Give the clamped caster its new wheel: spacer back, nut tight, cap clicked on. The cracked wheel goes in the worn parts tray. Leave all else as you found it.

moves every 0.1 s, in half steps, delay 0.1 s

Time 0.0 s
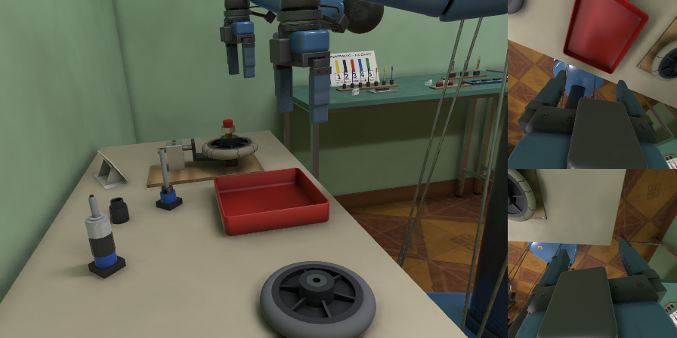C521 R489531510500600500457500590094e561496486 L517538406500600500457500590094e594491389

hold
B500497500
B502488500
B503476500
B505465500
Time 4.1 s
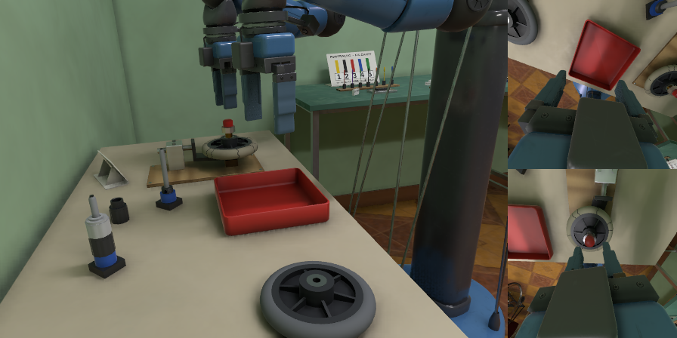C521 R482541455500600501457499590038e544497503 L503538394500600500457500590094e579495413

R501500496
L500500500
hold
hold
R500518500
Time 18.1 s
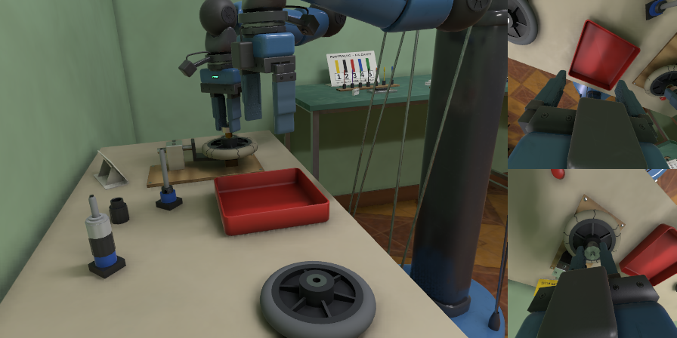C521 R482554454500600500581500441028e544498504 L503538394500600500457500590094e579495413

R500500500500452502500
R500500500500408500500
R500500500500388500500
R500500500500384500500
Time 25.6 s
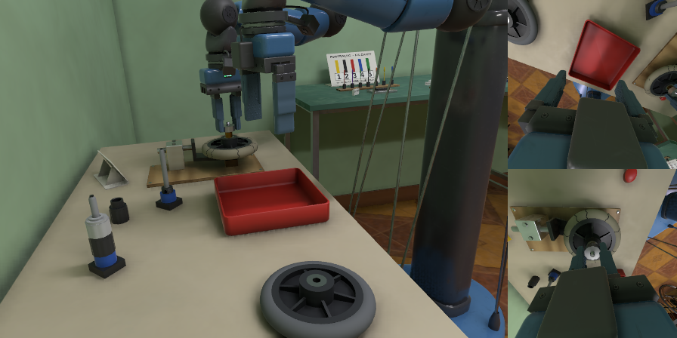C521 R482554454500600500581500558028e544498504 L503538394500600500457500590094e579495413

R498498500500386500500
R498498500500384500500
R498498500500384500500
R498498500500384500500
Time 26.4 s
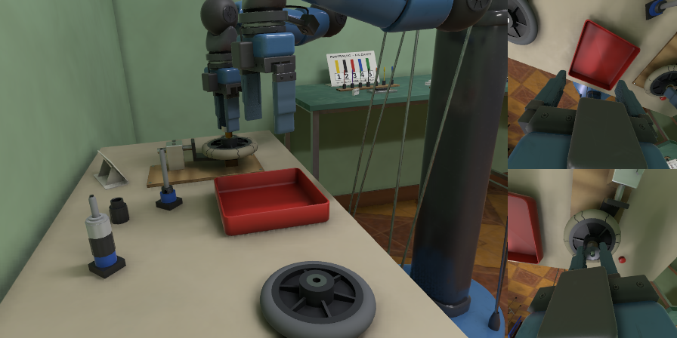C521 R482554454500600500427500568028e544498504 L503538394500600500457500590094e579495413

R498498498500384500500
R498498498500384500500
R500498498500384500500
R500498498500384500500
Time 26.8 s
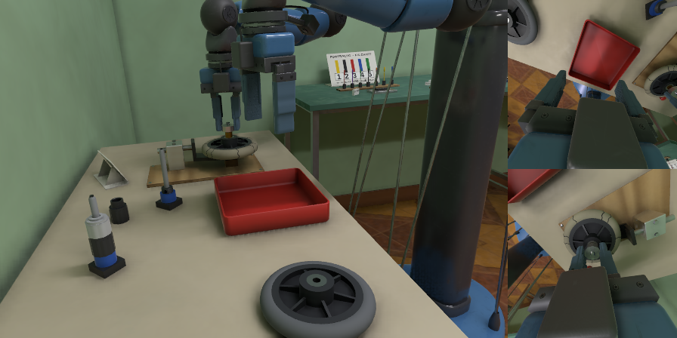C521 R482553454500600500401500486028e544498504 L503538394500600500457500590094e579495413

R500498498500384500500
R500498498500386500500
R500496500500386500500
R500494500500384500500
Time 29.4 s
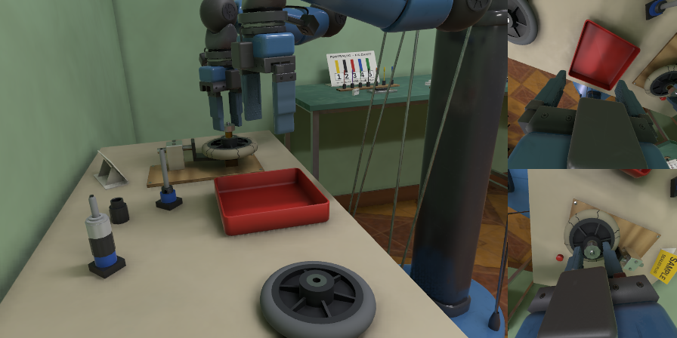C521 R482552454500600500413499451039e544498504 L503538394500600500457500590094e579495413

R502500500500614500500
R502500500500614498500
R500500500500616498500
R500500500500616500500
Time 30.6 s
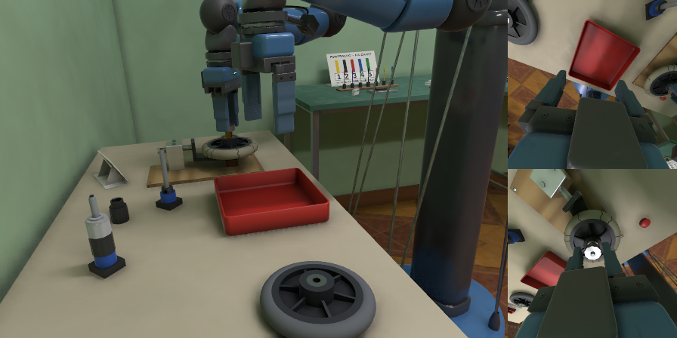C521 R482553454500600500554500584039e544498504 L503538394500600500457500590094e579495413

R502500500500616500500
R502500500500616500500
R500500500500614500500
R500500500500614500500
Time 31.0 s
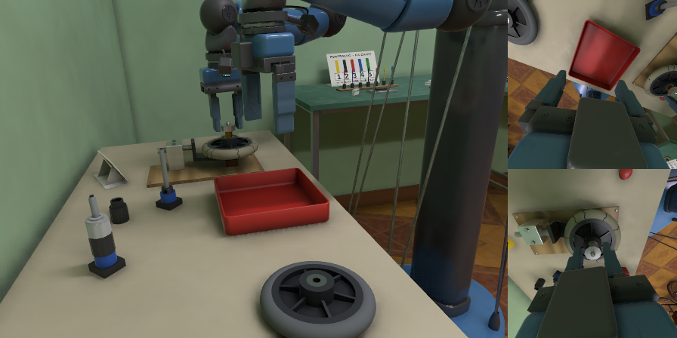C521 R482553454500600500598500521039e544498504 L503538394500600500457500590094e579495413

R500500500500616500500
R500500500500590500461
R500498500500542500500
hold
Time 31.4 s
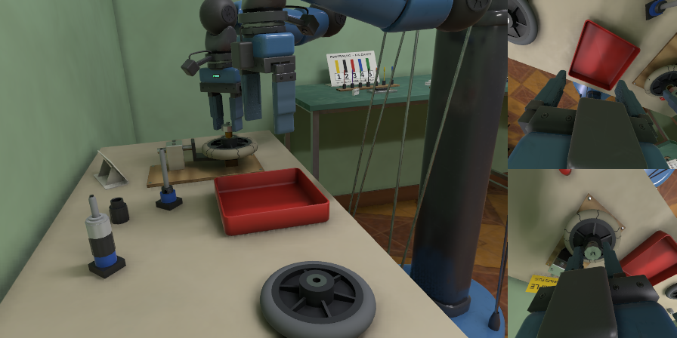C521 R482553454500600500581500442039e544498504 L503538394500600500457500590094e579495413

hold
hold
hold
R500500500500474500500
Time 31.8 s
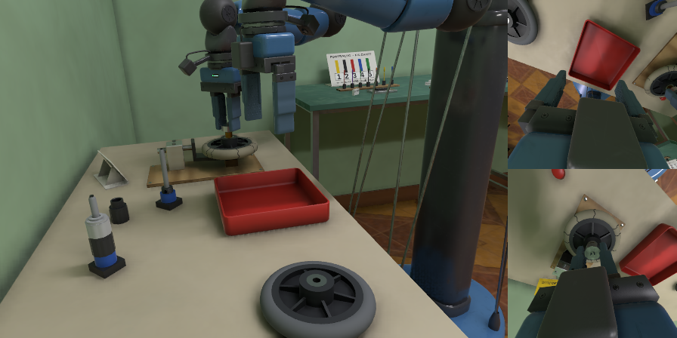C521 R482553454500600500581500441028e544498504 L503538394500600500457500590094e579495413

R500500500500426500500
R500500500500394500500
R500500500500386500500
R500500500500386500500
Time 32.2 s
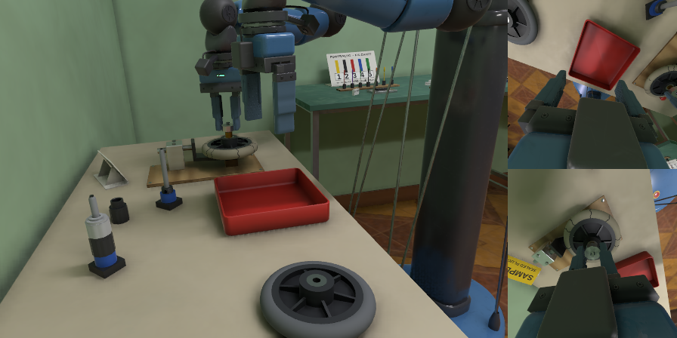C521 R482553454500600500600500507028e544498504 L503538394500600500457500590094e579495413

R500500500500384500500
R500500500498384500500
R498500500498384500500
R498500500500384500500
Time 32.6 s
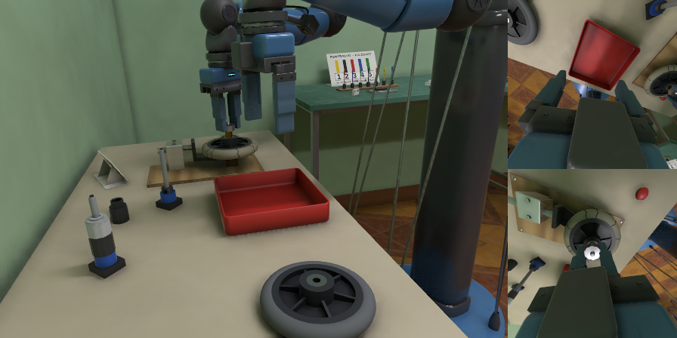C521 R482553454500600500558500582028e544498504 L503538394500600500457500590094e579495413

R498500500500384500500
R498500500500384500500
R498500500500386500500
R498500500500384500500
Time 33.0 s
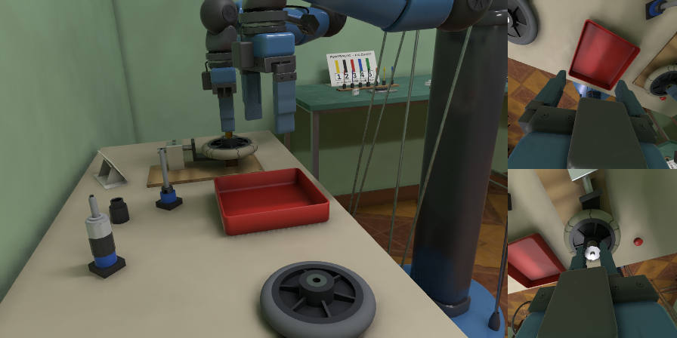C521 R482553454500600500474500596028e544498504 L503538394500600500457500590094e579495413

R498500500500384500500
R498500500500384500500
R498500500500384500500
R498500498500386500500
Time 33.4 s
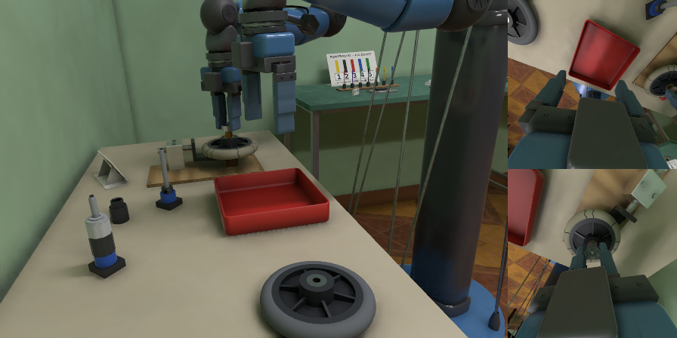C521 R482553454500600500408500540028e544498504 L503538394500600500457500590094e579495413

R500500498500386500500
R500500498500384500500
R500500500500384500500
R500498500500384500500
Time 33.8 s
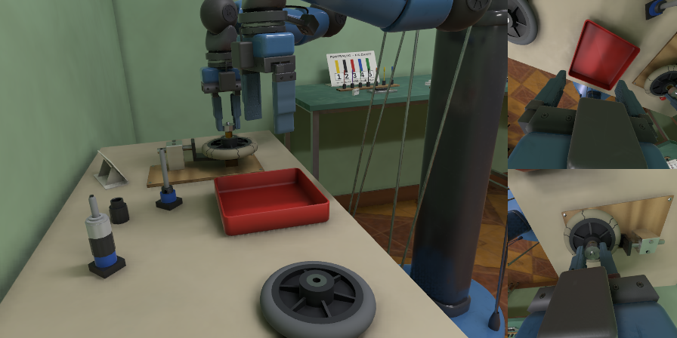C521 R482553454500600500411500455028e544498504 L503538394500600500457500590094e579495413

R500498500500384500500
R500496500500386500500
R500494500500384500500
R500492500500384500500
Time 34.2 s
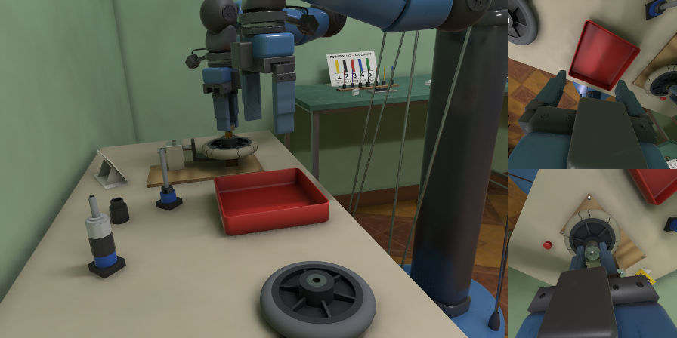C521 R482553454500600500479500402028e544498504 L502538394500600500457500590094e579495413

R500492500500386500500
R500490500500412500500
R500490500500458500500
R500490500500488500500
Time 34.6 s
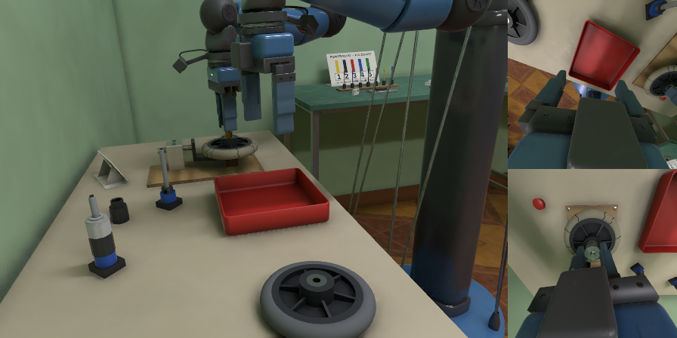C521 R482553454500600500540500408028e544498504 L502538394500600500457500590094e579495413

hold
hold
R500490500500502500511
hold
R500490500500500500500
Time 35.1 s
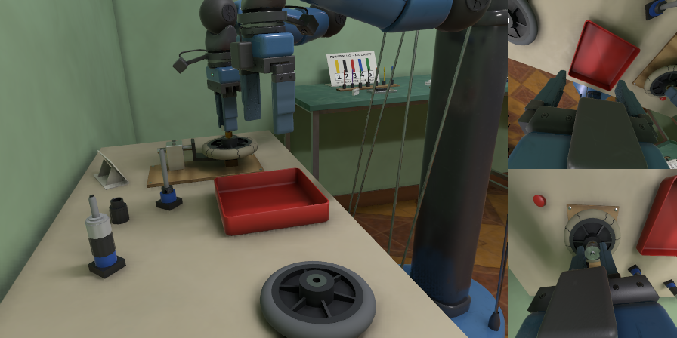C521 R482553454500600500540500408029e544498504 L502538394500600500457500590094e579495413

hold
R502504502500526500500
R502504502500572500500
R502502502500604498500
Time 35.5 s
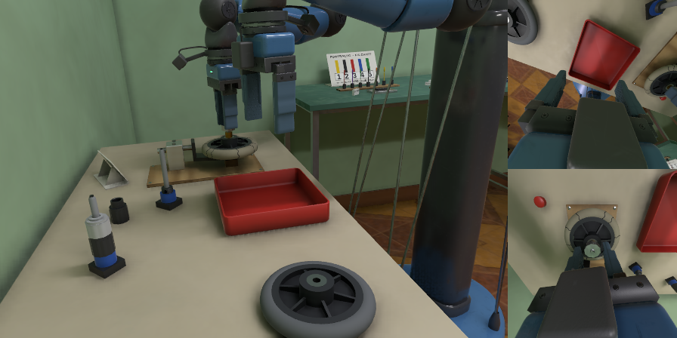C521 R482552454499600499525500403039e544498504 L503538394500600500457500590094e579495413

R502502500500612498500
R500502500502614500500
R500502500502614500500
R500502500500614500500
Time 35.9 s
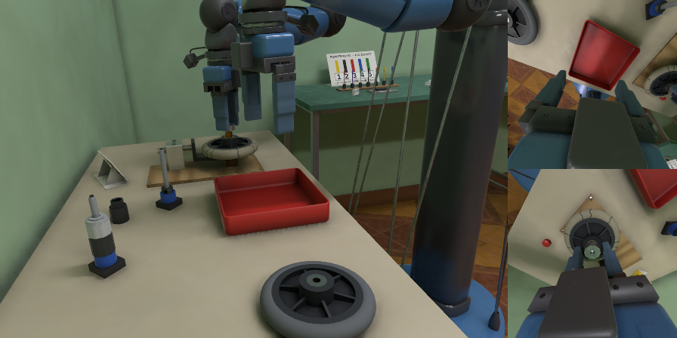C521 R482552454500600500453500412039e544498504 L503538394500600500457500590094e579495413

R500500500500614500500
R500500500500614500500
R500502500500612500500
R502502502500612500500
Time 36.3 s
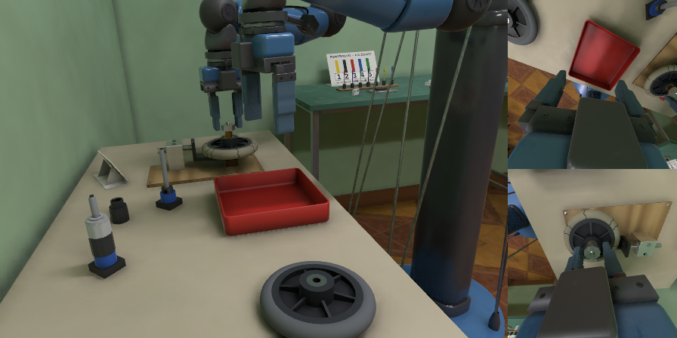C521 R482553454500600500400500490039e544498504 L503538394500600500457500590094e579495413

R502500500500614500500
R500500500500588500461
R500500500500542500500
hold
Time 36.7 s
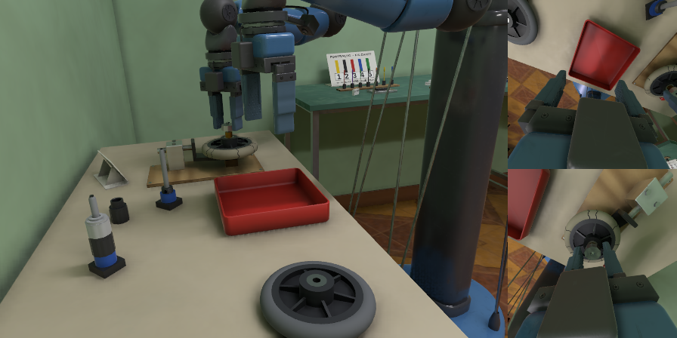C521 R482553454500600500418500558039e544498504 L503538394500600500457500590094e579495413

hold
hold
hold
R500500500500474500500
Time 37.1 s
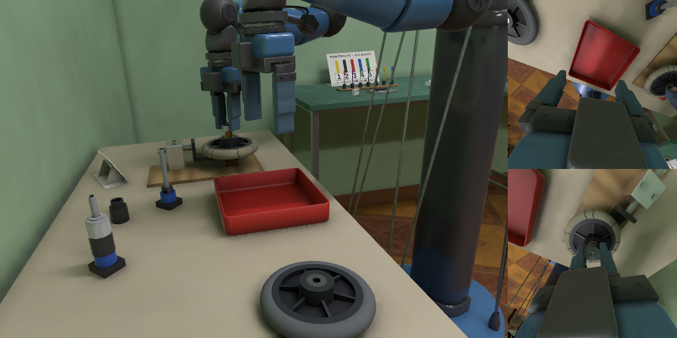C521 R482553454500600500419500559028e544498504 L503538394500600500457500590094e579495413

R500500500500428500500
R500500500500396500500
R500500500500388500500
R500500500500388500500
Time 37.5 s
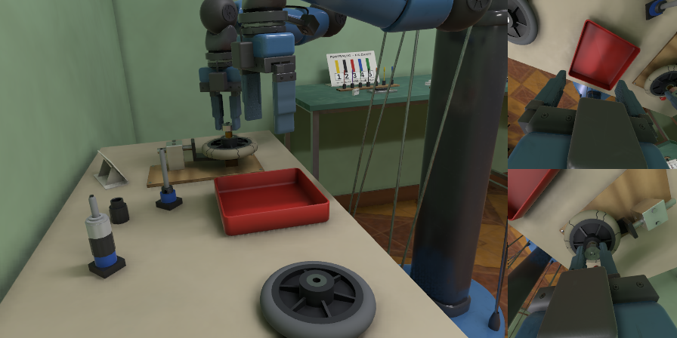C521 R482553454500600500400500505028e544498504 L503538394500600500457500590094e579495413

R500500500500386500500
R500498500500386500500
R498498500500386500500
R498496500500386500500
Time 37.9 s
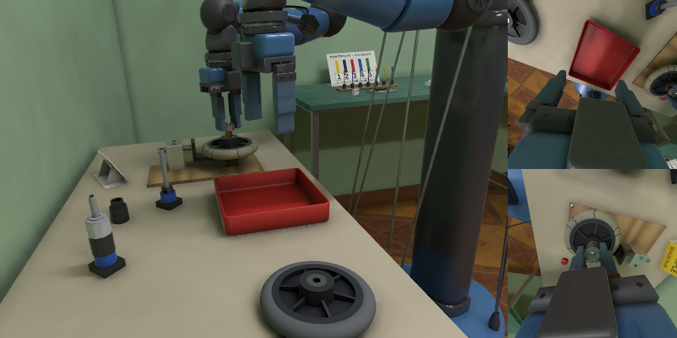C521 R482553454500600500432500427028e544498504 L503538394500600500457500590094e579495413

R498494500500386500500
R498492500500386500500
R498492500500386500500
R500492500500412500500
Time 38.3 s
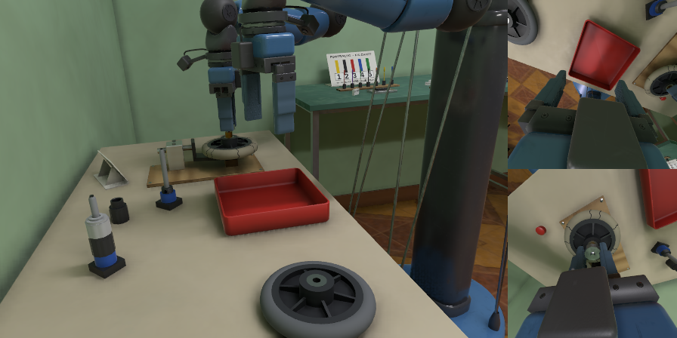C521 R482552454500600500512500401028e544498504 L503538394500600500457500590094e579495413

R500496500500458500500
hold
hold
R500486500
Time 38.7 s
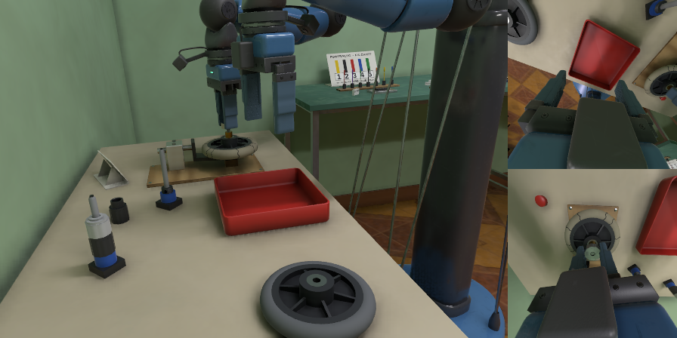C521 R482552454500600500541500409028e544498504 L503538394500600500457500590094e579495413

R498472502500504500500
R494466513500520500500
R487466526500540502500
R478476547500566500500
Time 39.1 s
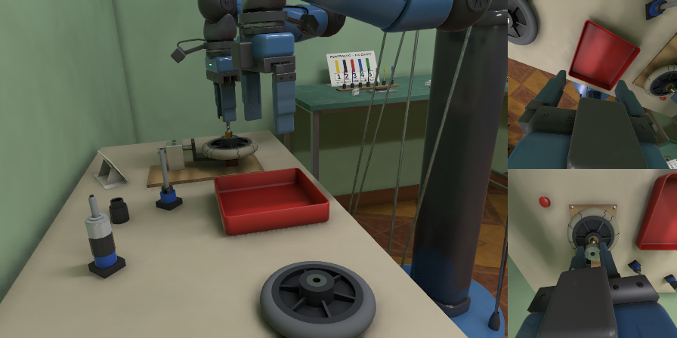C521 R481546456500600500530500405028e544498504 L503538394500600500457500590094e579495413

R470488564500588500500
R468496570500598500500
R472500566500598500500
R473508560502598500500
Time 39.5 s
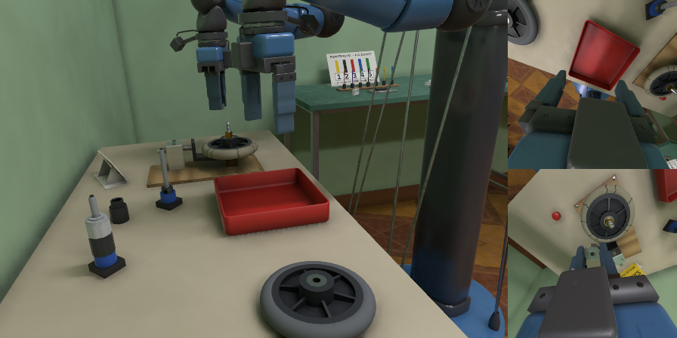C521 R474544469500600499464499407028e544498508 L503538394500600500457500590094e579495413

R474518554502600500500
R477532545500600500500
R483546538500598500500
R487558528502598500500
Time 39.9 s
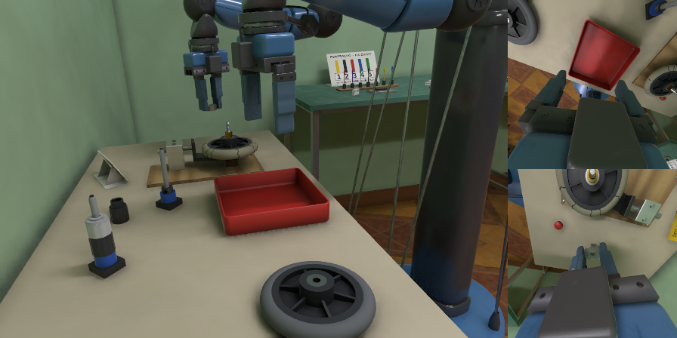C521 R469549481500600499410500457028e543498510 L503538394500600500457500590094e579495413

R492568519502600500500
R495576511500598502500
R497580504500590502500
R500568502500560500500
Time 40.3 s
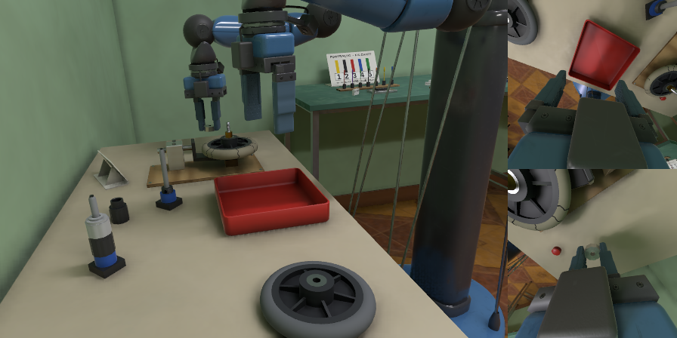C521 R467565484500600500405500530028e542498511 L503538394500600500457500590094e579495413

R500550500500528500500
R500532500500510502500
R500518500
hold
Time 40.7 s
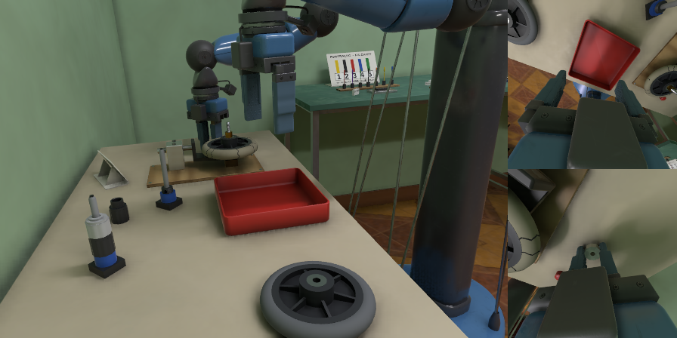C521 R467576485500600500413500550028e541498510 L503538394500600500457500590094e579495413

R502502500
hold
hold
R502502500500500498518
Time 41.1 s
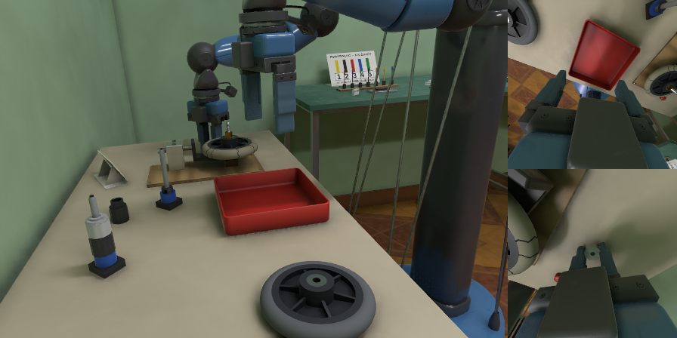C521 R467576485499600500413499550028e541498510 L503538394500600500457500590094e579495413

hold
hold
hold
hold
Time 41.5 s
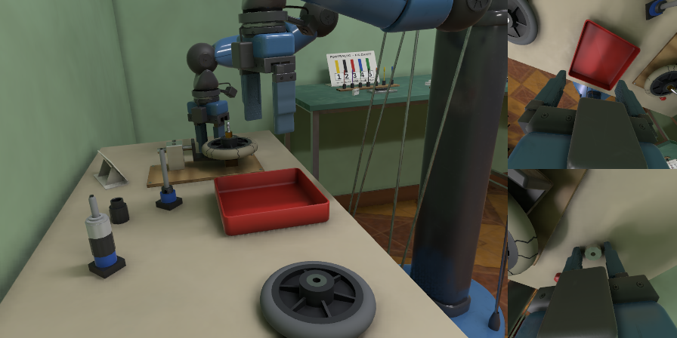C521 R467576484500600500413500550046e540498510 L503538394500600500457500590094e579495413

hold
R500484500500502500500
R500456500500504500500
R500428500500510500486
R502406498500520500500
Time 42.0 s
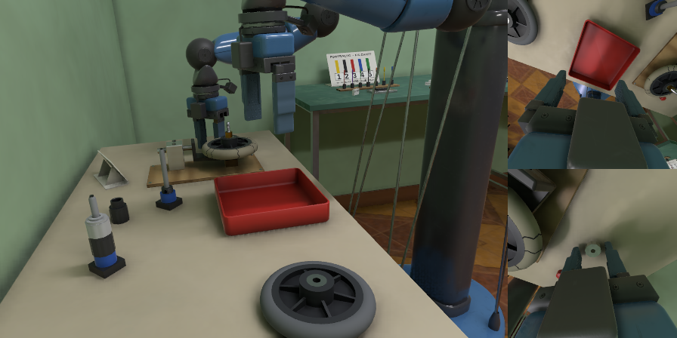C521 R467569484500600500414500552046e542498511 L503538394500600500457500590094e579495413

R507398489500528500500
R513402474500532500500
R522426453500532498500
R532458432500534498500
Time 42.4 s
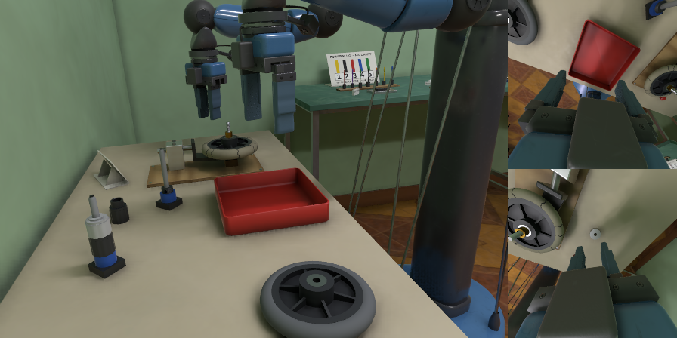C521 R469548480499600500427500569032e543498510 L503538394500600500457500590094e579495413

R540482414500534500500
R545496404500534500500
R542508412500530498500
R532522432500522498500
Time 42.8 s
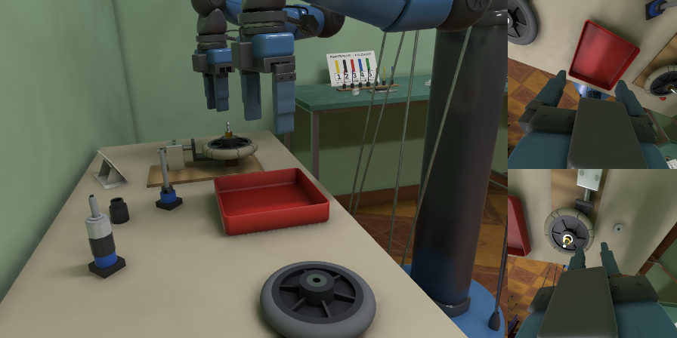C521 R477545464499600500445500583032e544498506 L503538394500600500457500590094e579495413

R521538457498516500500
R510550483498510500500
R502546498
R500532502500502500500
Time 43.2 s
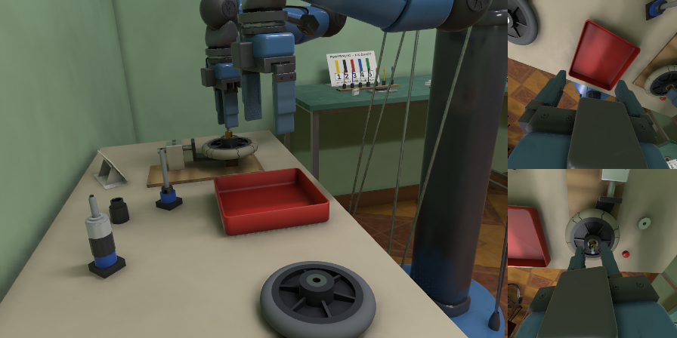C521 R482554454500600500457500590032e544498504 L503538394500600500457500590094e579495413

R500516502
R500506500
hold
hold
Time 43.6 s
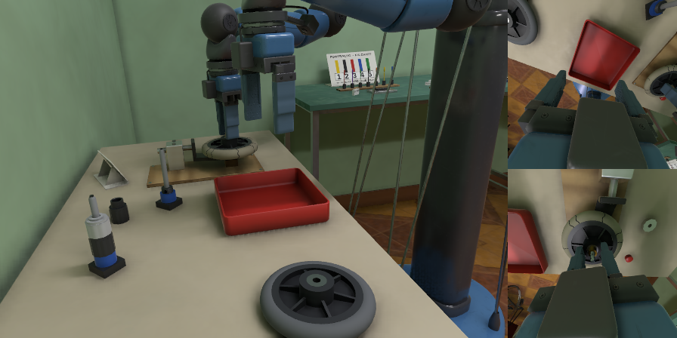C521 R482557454500600500457500591032e544498504 L503538394500600500457500590094e579495413

R500498500498500500468
hold
R500500500500500500500
hold
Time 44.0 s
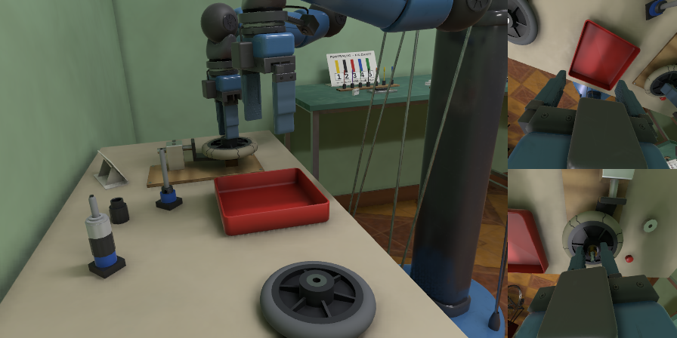C521 R482557454500600499457500591016e544498504 L503538394500600500457500590094e579495413

hold
hold
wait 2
R500482502
R500464502
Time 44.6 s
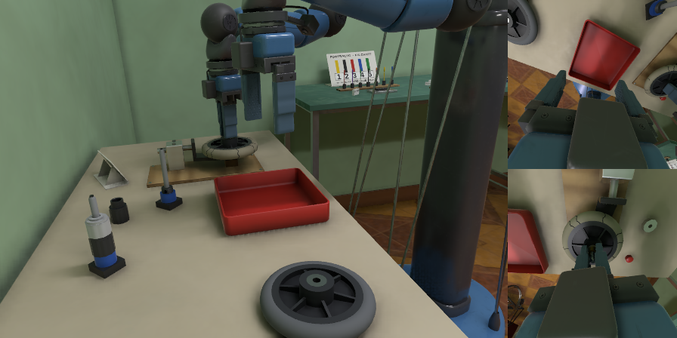C521 R482557454500600500457500590014e544498504 L503538394500600500457500590094e579495413

R502458500
R500458502
R495452509
R491448521 L499500504500500500460
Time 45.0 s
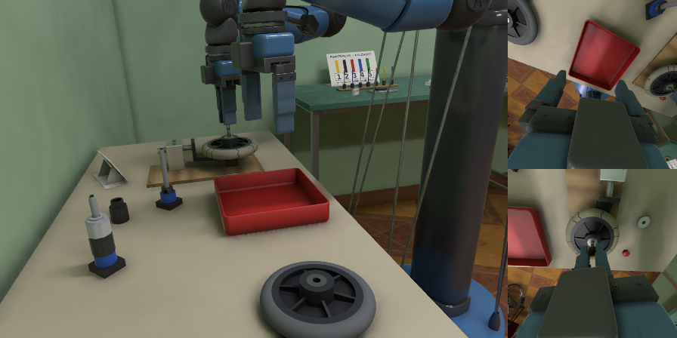C521 R482549454500600500457500590014e544498504 L503538394500600500457500590094e579495413

R480458547 L491500527
R467472573 L481500555
R461486589 L472500580
R457494594 L466500597
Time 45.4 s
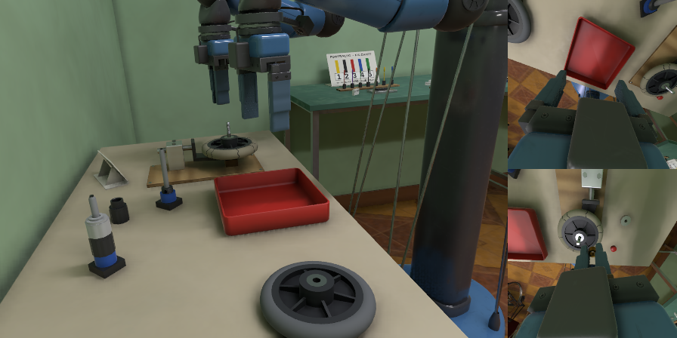C521 R476539466500600499457501590014e543498507 L500538402500600500457500590080e576495416

R457498596 L464500603
R457498594 L466500601
R461498589 L466500601
R464498581 L464500601
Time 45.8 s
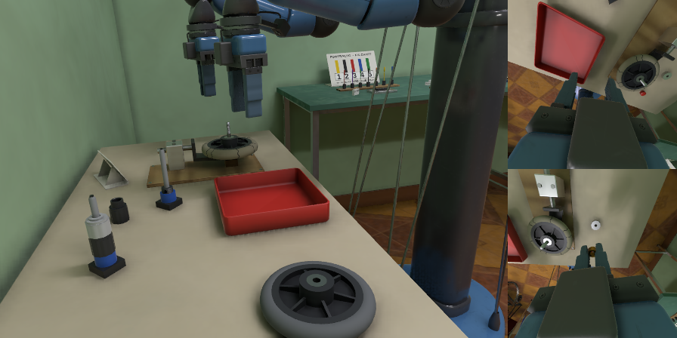C521 R467539487500600499457501590014e541498511 L492538425500600499457501590054e570492422

R471498562 L464502601
R481498539 L466506599
R492498517 L472516582
R499500504 L479524559
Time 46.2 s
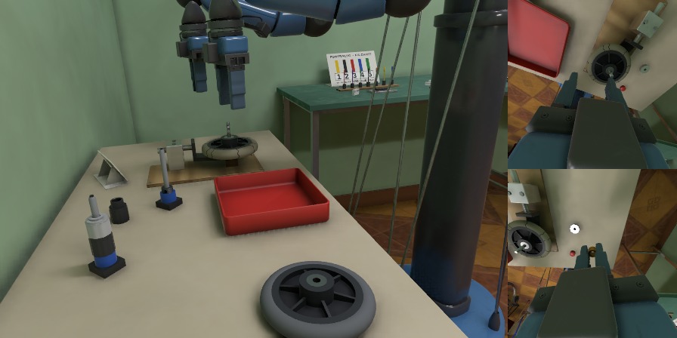C521 R461538499500600500457500590014e538497513 L484539447500600499457501590054e561487431

L490524533
L498518512
L500512502
L500506500
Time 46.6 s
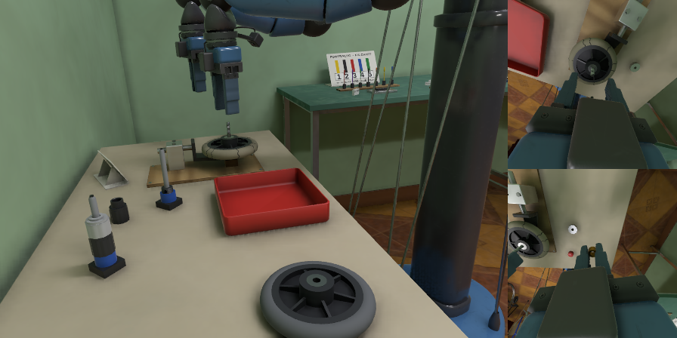C521 R461538499500600500457500590014e538497513 L482544454500600500457500590054e559486433

hold
hold
hold
L500528498
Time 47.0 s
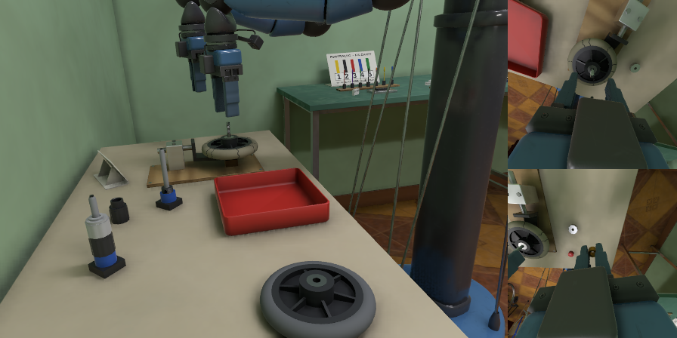C521 R461538499500600500457500590014e538497513 L482545454500600500457500590054e559486433

L500556498
L500562500
L500554500
L500538500
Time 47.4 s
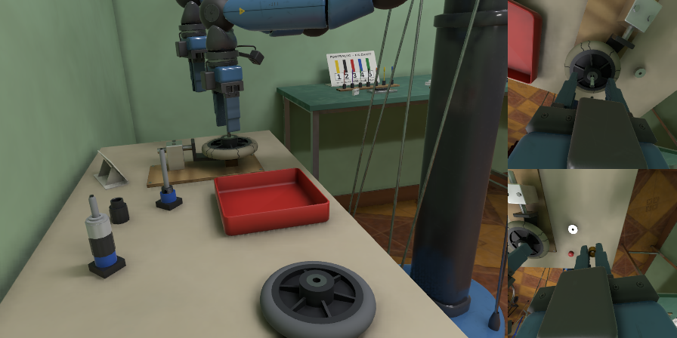C521 R461538499500600500457500590014e538497513 L482556454500600500457500590054e558485433

L500522500
L500510500
hold
hold
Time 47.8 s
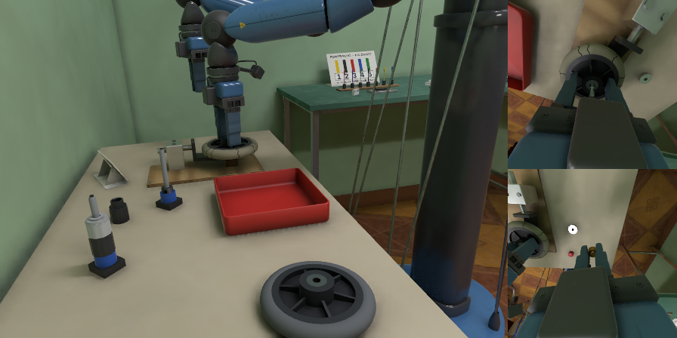C521 R461538499500600500457500590014e538497513 L482561454500600500457500590054e557484433

L502500500500500500460
L502500500500500500460
L500498500500500500460
L500498500
L500500500500500500460
L502500500500500500464
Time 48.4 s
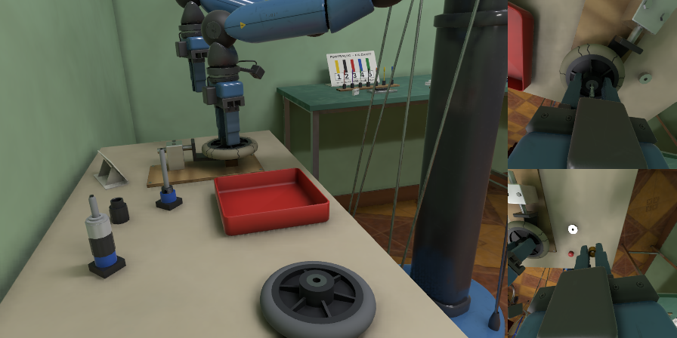C521 R461538499500600500457500590014e538497513 L482560454500600500457500590036e557484433

hold
hold
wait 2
L500478500
L500454500
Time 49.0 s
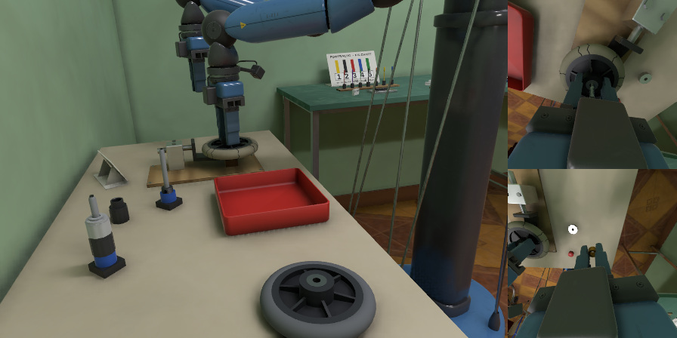C521 R461538499500600500457500590014e538497513 L482560454500600500457500590036e557484433

L500440500
L500436500
L500438500
L501442496
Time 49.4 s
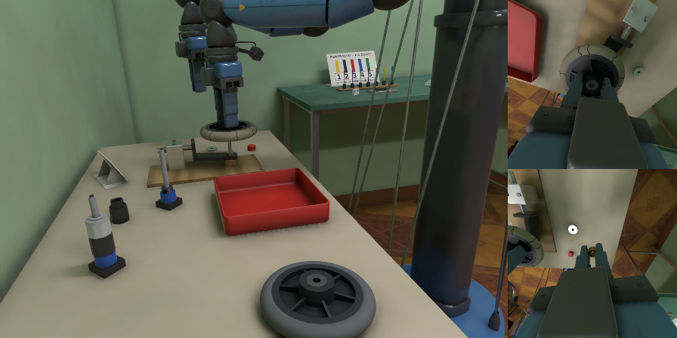C521 R461538499500600500457500590014e538497513 L482547454500600500457500590036e559486433

L509454475
L516470448
L525484422
L529494408
